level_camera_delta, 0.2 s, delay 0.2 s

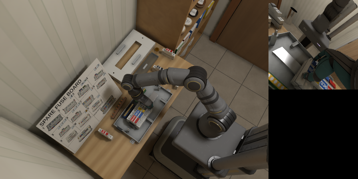R 94 1216 388, 0 100 -2, 81 -1 -58, 26, tips 12 12 105, 12 63 105, 5 38 52. Base. Camera 1290, 2 93 37, 100 -3 0

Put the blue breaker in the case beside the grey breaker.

R500513500500500500485t501517497i502484497m500500501 B500500500
